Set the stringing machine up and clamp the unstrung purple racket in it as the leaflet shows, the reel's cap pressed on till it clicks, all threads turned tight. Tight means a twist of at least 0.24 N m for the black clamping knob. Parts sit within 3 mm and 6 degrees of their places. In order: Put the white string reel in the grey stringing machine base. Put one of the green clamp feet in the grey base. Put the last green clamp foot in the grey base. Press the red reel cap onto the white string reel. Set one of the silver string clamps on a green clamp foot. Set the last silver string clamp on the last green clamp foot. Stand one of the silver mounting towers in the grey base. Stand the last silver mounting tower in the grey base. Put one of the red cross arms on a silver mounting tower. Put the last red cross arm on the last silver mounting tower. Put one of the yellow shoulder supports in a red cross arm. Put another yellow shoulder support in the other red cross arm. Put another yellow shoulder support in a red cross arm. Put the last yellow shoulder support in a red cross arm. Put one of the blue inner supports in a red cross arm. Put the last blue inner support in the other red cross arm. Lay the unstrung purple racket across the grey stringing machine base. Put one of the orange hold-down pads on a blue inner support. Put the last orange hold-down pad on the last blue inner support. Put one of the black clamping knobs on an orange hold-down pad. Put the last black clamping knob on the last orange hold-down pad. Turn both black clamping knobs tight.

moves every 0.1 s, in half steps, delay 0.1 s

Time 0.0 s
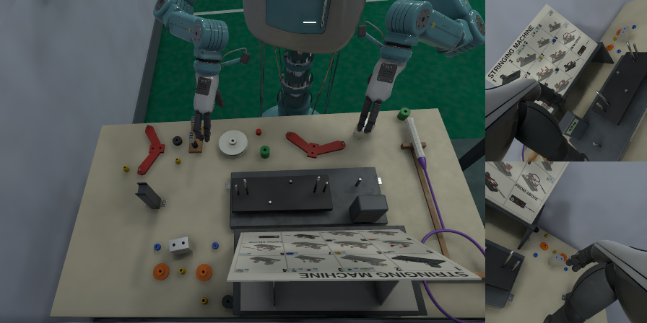C561 R466664370500600500465500406096t515488623i521606624m504606625e437637453 L568660369500600500535500594096t515512623i521394624m504394625e635647417

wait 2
L500498500
R500498500e498506497 Le499506494
Re497510495 Le496512489
Re498514492 Le495516487
Re497514490 Le494516485
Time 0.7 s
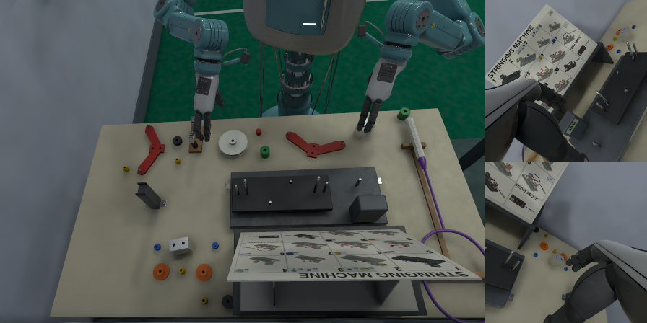C561 R466664370500600500465500406096t515488623i521606624m504606625e437638452 L568660369500600500535500594096t515512623i521394624m504394625e635648416

Re496516489 Le494518481
Re495518487 Le492520477
R500498500e495520487 L500498500e489522476
Re496522484 Le488524475
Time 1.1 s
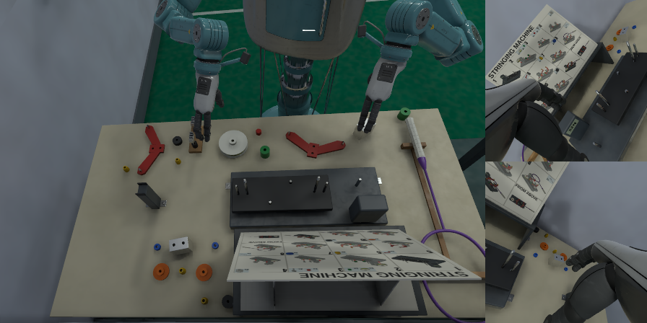C561 R466664370500600500465500406096t515488623i521606624m504606625e436643449 L568659369500600500535500594096t515512623i521394624m504394625e633653411

Re497524483 Le486526471
Re496524481 Le485526469
Re496524481 Le485524469
Re496524481 Le485522469
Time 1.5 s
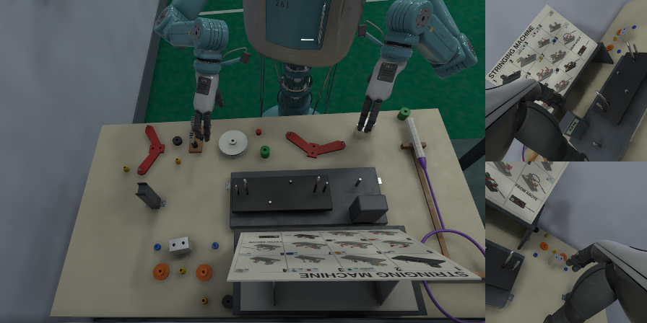C561 R466663370500600500465500406096t515488623i521606624m504606625e435647446 L568659369500600500535500594096t515512623i521394624m504394625e631657406

Re498522480 Le491514468
Re498522480 Le503502469
Re497522479 Le513492470
Re497522479 Le514490472
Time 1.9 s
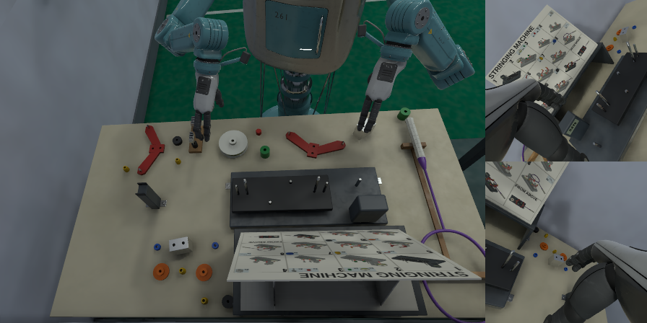C561 R466663370500600500465500406096t515488623i521606624m504606625e435652442 L568659369500600500535500594096t515512623i521394624m504394625e629660400

Re499522478 Le511490475
Re499520478 Le511492478
Re499520478 Le509494479
Re499520478 L500502500e504498479
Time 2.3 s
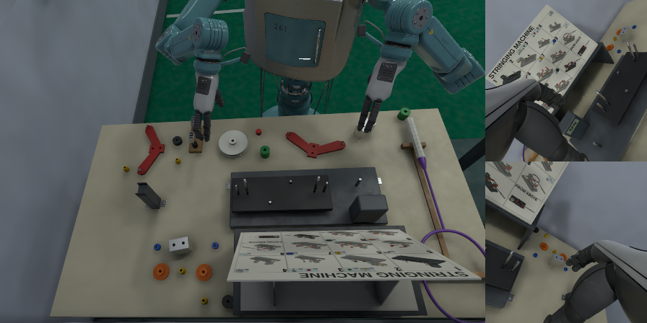C561 R466663370500600500465500406096t515488623i521606624m504606625e434656438 L568659369500600500535500594096t515512623i521394624m504394625e632658394

R500502500e499520478 Le500502479
Re498516480 Le499502482
Re500512484 Le502500487
Re500508488 L500500500e502498492
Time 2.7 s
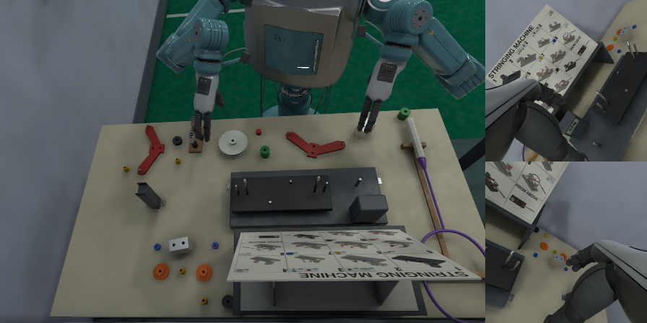C561 R466664370500600500465500406096t515488623i521606624m504606625e434660433 L568659369500600500535500594096t515512623i521394624m504394625e632658390

R500502500 Le502500495
hold
L499502498
hold
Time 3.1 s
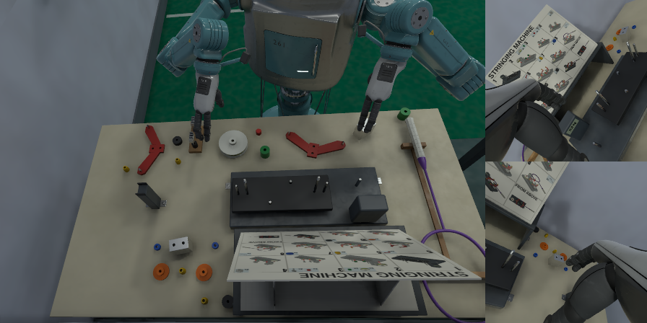C561 R466664370500600500465500406096t515488623i521606624m504606625e434662432 L568659369500600500535500594096t515512623i521394624m504394625e632657389

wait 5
Li501500500
Li502500500m501500500
Lm502500500
Li502500500
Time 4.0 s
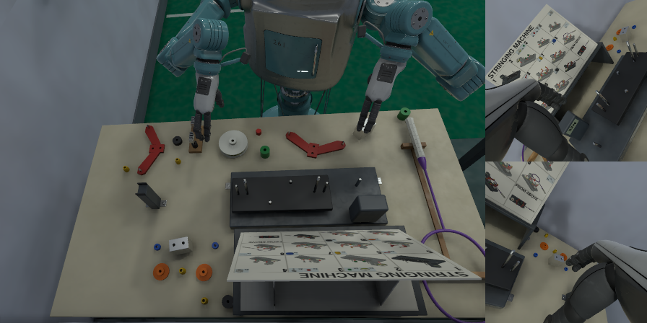C561 R466664370500600500465500406096t515488623i521606624m504606625e434662432 L568660369500600500535500594096t515512623i523395624m505394625e632658389

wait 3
L497504502i500502501
L473518508500504500500t500495501i500509501m500506500e497494495
L445536517500510500500t500489501i500514501m500512500e487490489
L426550523500512500500t500488501i500512500m500512500e477488483
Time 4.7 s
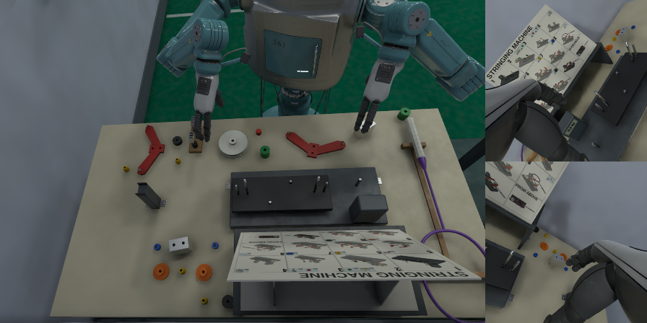C561 R466664370500600500465500406096t515488623i521606624m504606625e434662432 L566661369500600500536500593096t515511623i524398625m506395625e632657388

L416556526500514500500t500487500i500510499m500512500e467486477
L412558527501514502500t500488500i500511500m500512500e459484475
L412560527501514502500t500488500i500512500m500512500e446496473
L412560527501514502500t500487500i500513500m500512500e432516472
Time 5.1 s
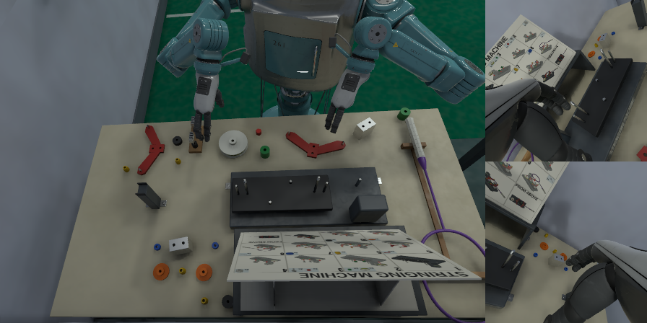C561 R466664370500600500465500406096t515488623i521606624m504606625e434662431 L549672374501600500544499590068t515495624i524414625m506411625e625654384

L410560528499514503500t500489500i500510500m500512500e422532475
L410560528499514503500t500491500i500505500m500505500e422536480
L412558527500514500500t500498500i500503500m500505500
L412558527500514500500t500497500i500501500m500503500
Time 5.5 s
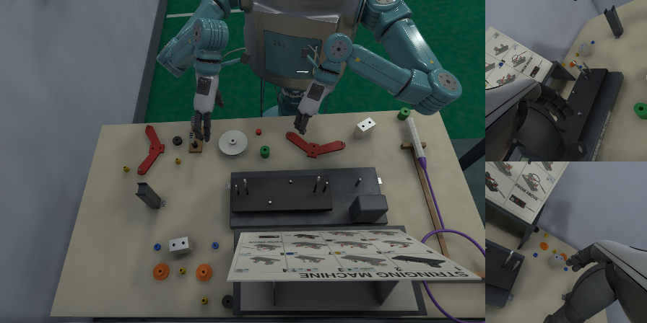C561 R466664370500600500465500406096t515488623i521606624m504606625e434662432 L530685380500600500553500585041t515482624i524427625m506425625e609659378

L412560527499514503500t500499500i500502500m500502500
L413560528499514503500t500492499i500505499m500504499
L413558528500514500500t500499500i500501500m500501500
L412558527500514500500i500499500
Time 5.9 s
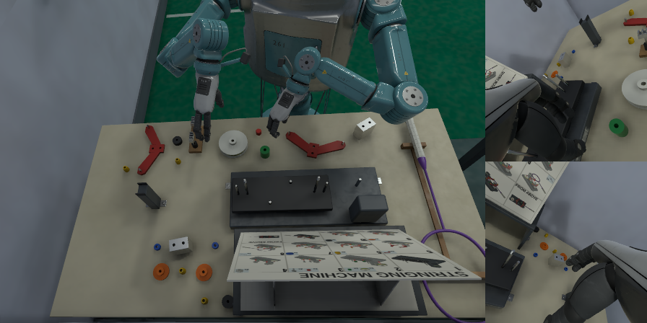C561 R466664370500600500465500406096t515488623i521606624m504606625e434662431 L511697385500600500561500579036t515479624i524429625m506427625e592667377

L412560527499514503500e431528516
L412560527499514503500t500501500i500498500e432524518
L412558527501514502500
L413558526501514502500
